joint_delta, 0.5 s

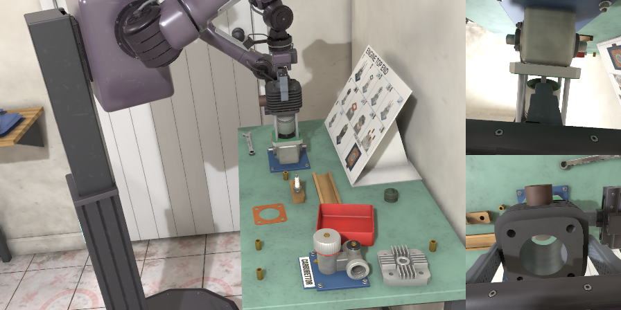R joints 115 9 -120 95 -63 22 19, 472 -12 232, -1 -1 -100, 41 91 -1, 102. L joints 68 25 -113 54 -18 73 -144, 489 27 108, -39 -88 -26, 91 -41 0, 0. Torso joints 811. Base. Camera -161 -1216 755, 31 83 -47, 91 -41 -11

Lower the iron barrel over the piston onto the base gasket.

R491498493500509490502490 L499499500499501500499501 T501
